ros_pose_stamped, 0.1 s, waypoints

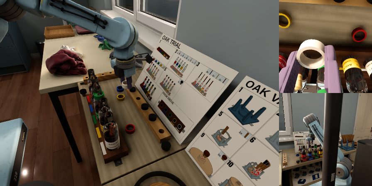R 627 21 147, 9 2 -100, 27 -96 1, 35. Base. Camera 460 -444 477, 33 73 -60, 91 -41 1
pose: {position: {x: 0.6269, y: 0.0212, z: 0.1467}, orientation: {x: -0.990, y: -0.137, z: -0.046, w: 0.004}}
gripper: {position: 0.0348}
base: {forward: 0.0000, left: 0.0000, turn_left: 0.000}

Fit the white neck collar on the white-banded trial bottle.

pose: {position: {x: 0.5995, y: -0.0175, z: 0.1942}, orientation: {x: -0.990, y: -0.135, z: -0.044, w: 0.007}}
gripper: {position: 0.0000}
base: {forward: -0.0002, left: 0.0000, turn_left: 0.000}
